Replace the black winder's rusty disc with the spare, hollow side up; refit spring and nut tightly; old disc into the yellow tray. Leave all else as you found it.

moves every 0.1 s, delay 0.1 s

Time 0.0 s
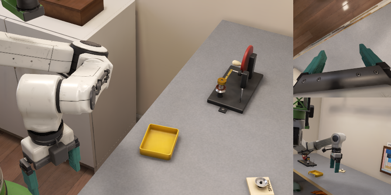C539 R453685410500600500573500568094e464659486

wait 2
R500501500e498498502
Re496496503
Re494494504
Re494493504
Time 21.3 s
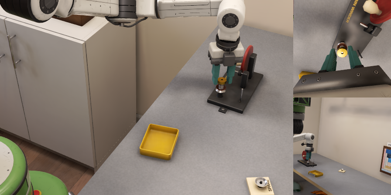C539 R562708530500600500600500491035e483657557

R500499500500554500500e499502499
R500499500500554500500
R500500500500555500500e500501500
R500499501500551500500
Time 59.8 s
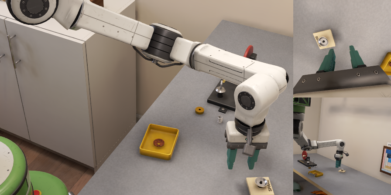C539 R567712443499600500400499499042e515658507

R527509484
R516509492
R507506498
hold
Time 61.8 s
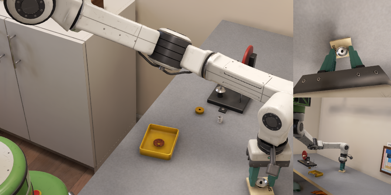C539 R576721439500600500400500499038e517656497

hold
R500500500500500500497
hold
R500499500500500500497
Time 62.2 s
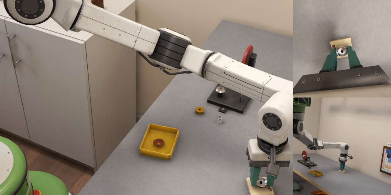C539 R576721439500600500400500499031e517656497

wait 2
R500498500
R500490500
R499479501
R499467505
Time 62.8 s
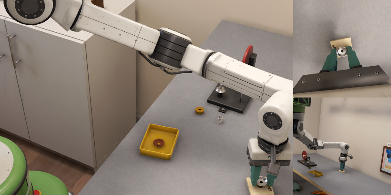C539 R576718439500600500400500499031e518655498

R498460511
R495464524
R493474537
R492487546
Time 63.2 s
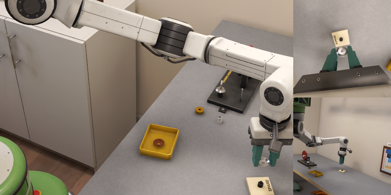C539 R575703447500600500400500499031e518651509

R491495550
R490500553
R491500553
R491500552
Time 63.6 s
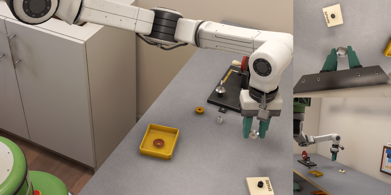C539 R572701469500600500400500499031e510654527

R491499552
R490499552
R490500552
R491500552
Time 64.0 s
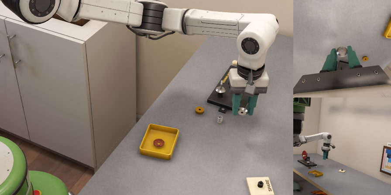C539 R568700491500600500400500499031e501655541

R491500552
R491500552
R491500551
R492501550
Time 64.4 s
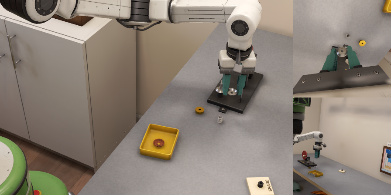C539 R564701513500600500400500499031e490655552

R492504545
R494509532
R497511517
R499508506
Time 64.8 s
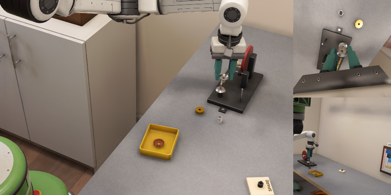C539 R562703530500600500400500499031e484655557

hold
hold
hold
R500504500
R500509500e499507496
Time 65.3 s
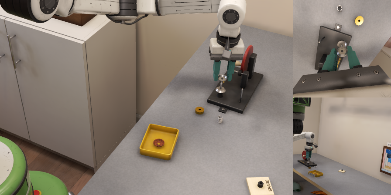C539 R562705531500600500400500499031e484655557

R500511500
R500510500
R500511500
R500511500
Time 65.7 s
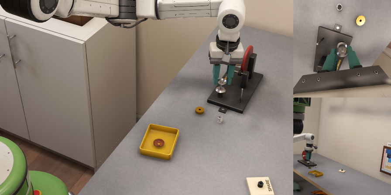C539 R562710531500600500400500499031e483658556

R500510500
R500509500
R500506500
hold
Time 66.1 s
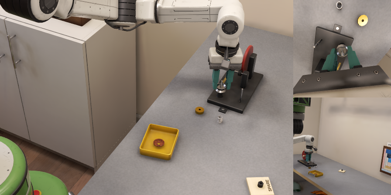C539 R562714531500600500400500499031e483660555

hold
R500500500500500500509
hold
hold
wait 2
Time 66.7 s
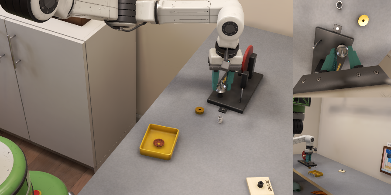C539 R562714531500600500400500499040e483660555

hold
R499494500
R499484500
R500477499
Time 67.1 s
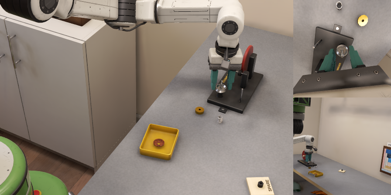C539 R562711531500600500400500499040e483659556

R500476497
R499480488
R497486473
R496494459
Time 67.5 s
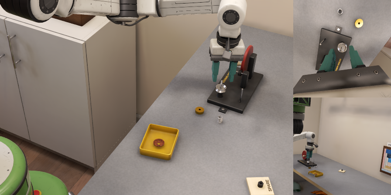C539 R561703525500600500400500499040e485656556

R495501450
R495513454
R496527463
R498532477
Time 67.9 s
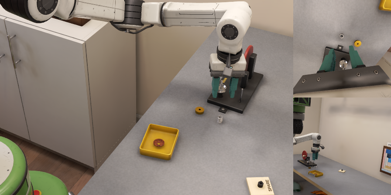C539 R559708507500600500400500499040e489661549

R498528489
R499518497
R500509499
hold
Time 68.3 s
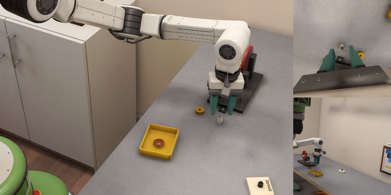C539 R559717504500600500400500499040e488665547

R500499500
hold
hold
R500507501500500500497
R499514501500500500496
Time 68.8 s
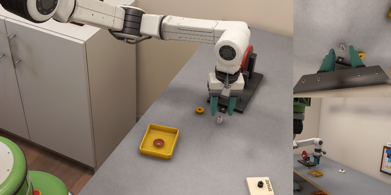C539 R559718504500600500400500499040e488665546

R499516500
R500514500
R500508500
hold
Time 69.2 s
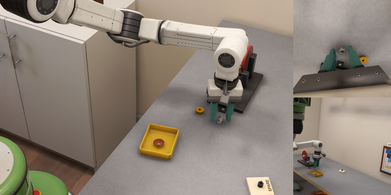C539 R559724504500600500400500499036e487667545

hold
R500500500
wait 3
R499499500500500500497
hold
R500500500
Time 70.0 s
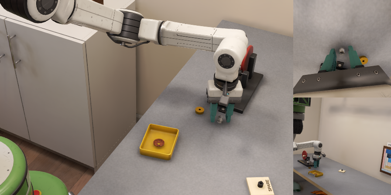C539 R558724504500600500400500499033e487667546

R500500500500500500497
hold
R500499500500500500497
hold
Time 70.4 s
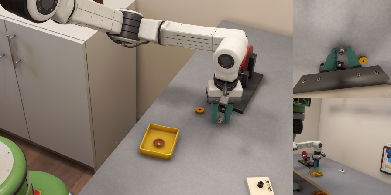C539 R558724504500600500400500499027e487667546

R500500500500500500497
hold
R500500500500500500497
hold
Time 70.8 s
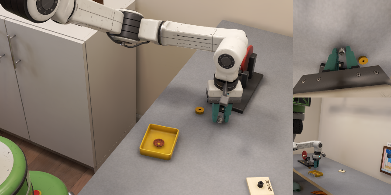C539 R559724504500600500400500499021e487667545

R500499500500500500497
hold
R500500499500500500497
hold
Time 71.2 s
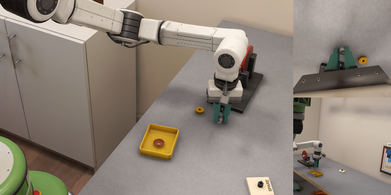C539 R559724504500600500400500499015e487667545

R499500500500500500497
hold
hold
R500494500
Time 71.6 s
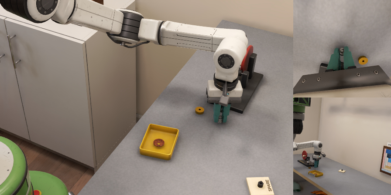C539 R558724504500600500400500499014e487667546

R500485500
R501474501
R500464503
R501458509
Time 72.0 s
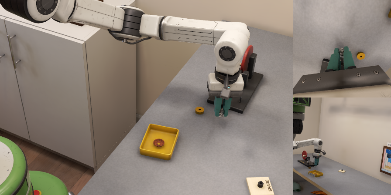C539 R559714504500600500400500499014e488663548

R502457518
R503466528
R503480538
R504493543
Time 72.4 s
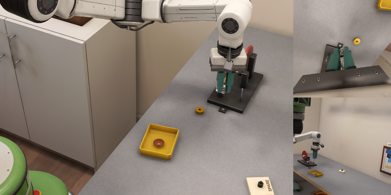C539 R560700516500600500400500499014e488656554

R504501543
R503506534
R502510521
R501510509
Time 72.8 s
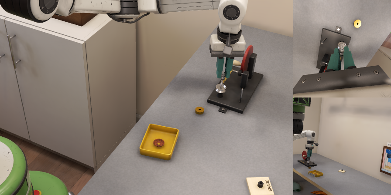C539 R562702530500600500400500499014e484654557

hold
R500501501
hold
hold
R500506500
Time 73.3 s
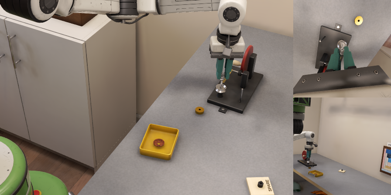C539 R562703531500600500400500499014e484655557

R500512499
R499515499
R500514500
R500513500
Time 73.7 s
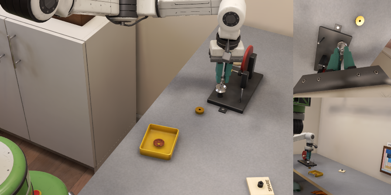C539 R562708531500600500400500499014e483657556

R500512500
R500507500
R500502500
hold
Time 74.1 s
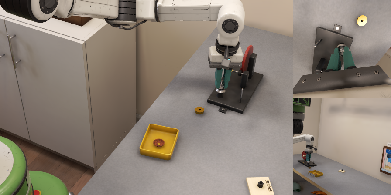C539 R562712531500600500400500499014e483658556

hold
R500500500500500500526
hold
hold
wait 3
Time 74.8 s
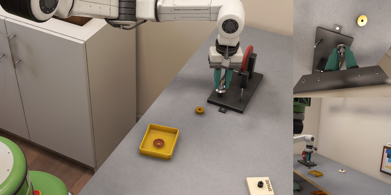C539 R562712531500600500400500499030e483658556

hold
hold
R500495499
R500486499
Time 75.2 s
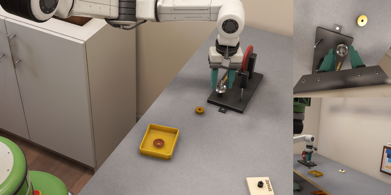C539 R562712531500600500400500499040e483658556

R498480499
R496479497
R489483490
R479489480e490509502
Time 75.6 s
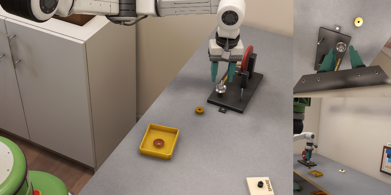C539 R560704529500600500400500499040e483656558

R471499472
R468508470
R472519474500500500500
R481531482
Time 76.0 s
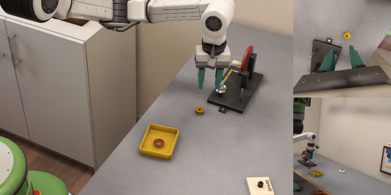C539 R547707517500600500400500499040e476664557

R489534489
R495528496
R499517499
R500507500
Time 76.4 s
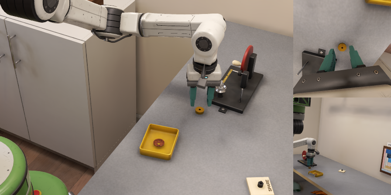C539 R544719514500600500400500499040e472670555

hold
hold
R500506500
R500513500
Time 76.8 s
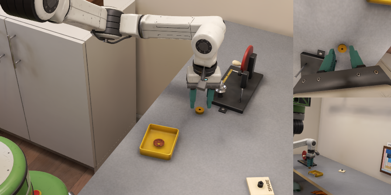C539 R544720514500600500400500499040e472670554

R499515500500499500500
R499512500
R500507500
hold
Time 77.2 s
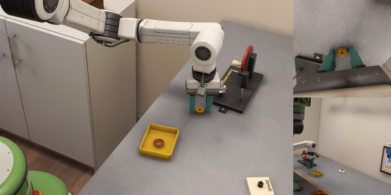C539 R544725514500600500400500498040e471672553

hold
hold
R500500500500500500497
R500500500500500500496
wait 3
R499499500500500500497
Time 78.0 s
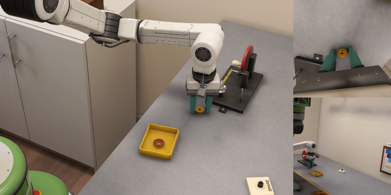C539 R544725514500600500400500498036e471672553

hold
R500500500500500500497
R500500500
R500500500500500500497
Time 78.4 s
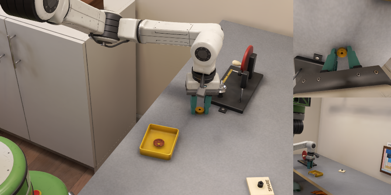C539 R544725514500600500400500498030e471672553

hold
R500500500500500500497
hold
hold
R500493500
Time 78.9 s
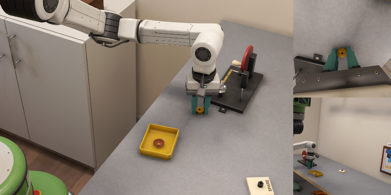C539 R544725514500600500400500498026e471672553

R500483500500499500500
R501471501500494500500
R503462503500488500500
R506460505500484500500
